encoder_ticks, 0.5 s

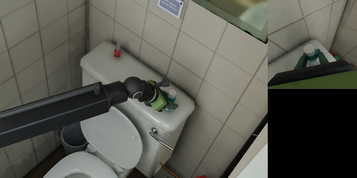R joints -66 375 0 -44 0, 489 987 938, 29 66 -69, 91 -41 0, 40. Torso joints 615. Camera 781 235 2000, -32 52 -79, 76 64 11
1297,375,2048,1551,2049,40,615

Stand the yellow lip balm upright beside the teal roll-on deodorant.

1296,376,2045,1547,2050,68,615
